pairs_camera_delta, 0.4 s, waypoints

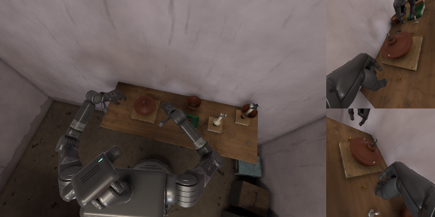R 13 27 1171, -4 30 95, -50 -83 24, 15, tips 15 25 124, 15 67 126, 6 43 75, -10 40 66, -22 39 60. L -285 -46 1186, 11 34 93, -83 54 -10, 15, tips 15 -26 124, 15 -69 126, 6 -43 74, -10 -40 66, -21 -39 59. Base. Camera 1988, -1 -42 -91

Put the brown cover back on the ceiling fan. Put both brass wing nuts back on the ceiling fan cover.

R: position x=-6 y=+13 z=+31 rotation rx=+0.1 ry=+0.0 rz=+0.0 grip=-5 thumb thumb_x=+0 thumb_y=+3 thumb_z=+0 index index_x=+1 index_y=-4 index_z=+0 middle middle_x=+0 middle_y=+0 middle_z=+0 ring ring_x=+0 ring_y=+0 ring_z=+0 little little_x=+0 little_y=+1 little_z=+0 | L: position x=+9 y=+22 z=+44 rotation rx=-0.6 ry=-0.7 rz=+1.0 grip=-7 thumb thumb_x=+0 thumb_y=-3 thumb_z=-1 index index_x=+0 index_y=+6 index_z=-1 middle middle_x=+0 middle_y=-1 middle_z=+0 ring ring_x=+0 ring_y=+0 ring_z=+0 little little_x=+0 little_y=+0 little_z=+0 | base forward=+0 left=+0 turn_left=+0.0
